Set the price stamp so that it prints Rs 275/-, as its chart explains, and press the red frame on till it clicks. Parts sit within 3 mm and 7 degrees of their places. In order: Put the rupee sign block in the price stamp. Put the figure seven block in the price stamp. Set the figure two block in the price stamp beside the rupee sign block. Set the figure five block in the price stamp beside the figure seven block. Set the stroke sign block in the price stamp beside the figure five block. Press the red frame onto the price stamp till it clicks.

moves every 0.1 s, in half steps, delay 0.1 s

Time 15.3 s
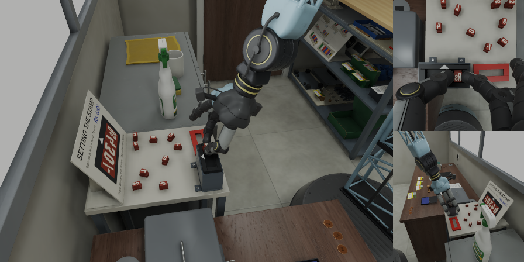C543 R505622376459591498487496599011t500481676i530596676m500515677r470595676e579454394

Rt500496499m500505500
Rt500493499i500513493m500509500r500513493
Rt500494500i500517490m500510501r500520489
Rt500497500i500516490m500509501r500520488
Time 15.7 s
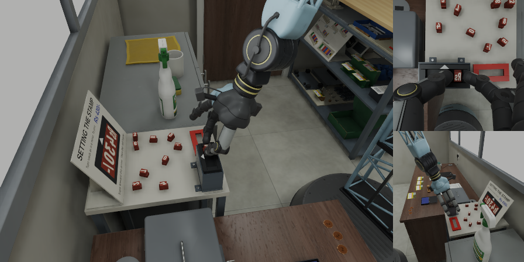C543 R505622376459591498487496599023t500475675i530606671m500522677r470605671e579454395

R500496500i500514490r500517488
R497488500i500513490m500502500r500511491
R496480499i500510492m500498500r500508494
R490478496i500506495m500497500
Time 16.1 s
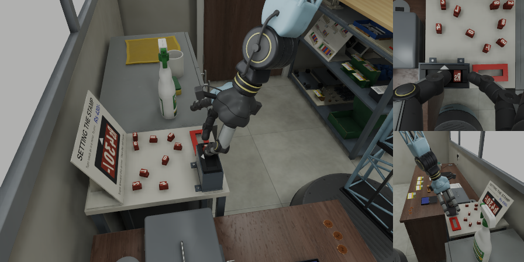C543 R504620376459591498487496599028t500475675i530622660m500526678r470622659e581452393

R484480493500498497500m500497500r500502498
R477486489
R473490488501498496500
R470498488
